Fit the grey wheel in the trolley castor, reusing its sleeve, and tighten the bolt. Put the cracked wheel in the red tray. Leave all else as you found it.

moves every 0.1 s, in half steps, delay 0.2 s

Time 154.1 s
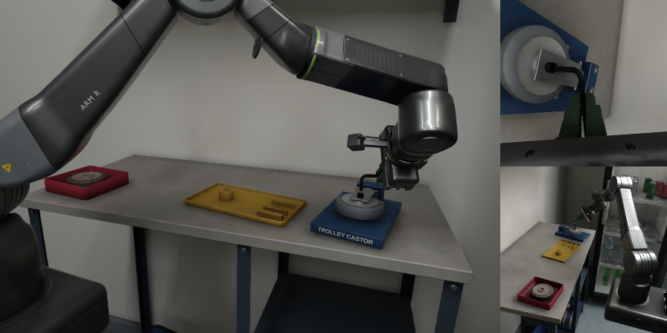C515 R572550432506562578503422562005e486466382

R499502501500500500500
R499500501504500499500
R497500500507500499500
R497498497514500500500
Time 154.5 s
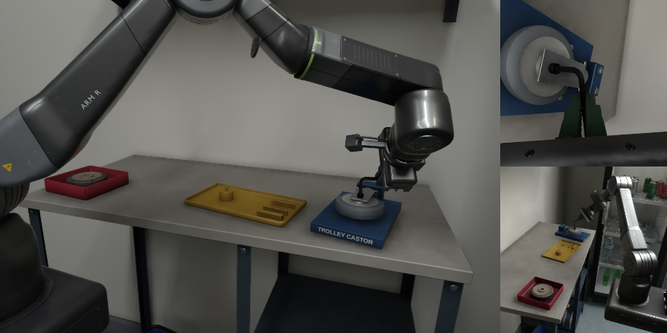C515 R572551432506563577503423563005e486466383

R497498497520498500500
R497498497521496499500
R497498497520494498500
R497500497514494498500
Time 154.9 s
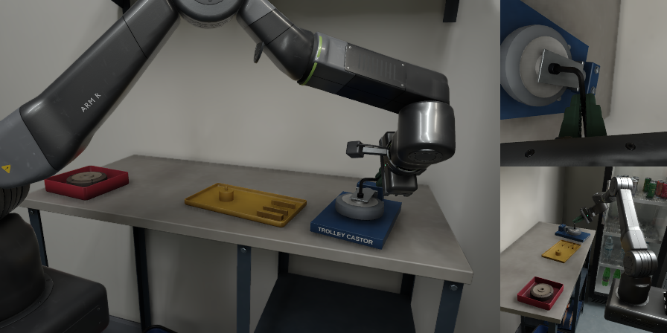C515 R572551432506554584503416554005e489469380

R496500498508494500500
hold
hold
R497498500492500500508
